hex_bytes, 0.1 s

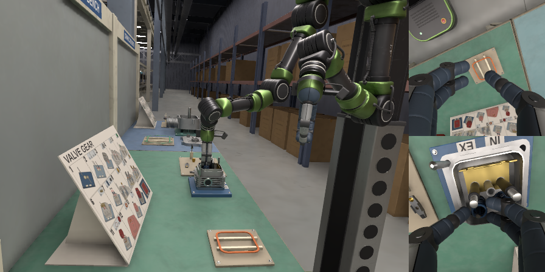R 24 323 1097, 0 100 0, 5 0 -100, 21, tips 0 -17 144, 12 20 147, -12 20 146. L 256 118 660, 0 100 0, -39 0 -92, 20, tips 0 19 145, 12 -18 146, -12 -18 147. Base. Camera 437, 1 19 98, 100 -6 0

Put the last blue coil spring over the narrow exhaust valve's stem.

8037FC786800800800C8B800800800800800800800800800800800800800800800D79800800800800800800800800800800800800
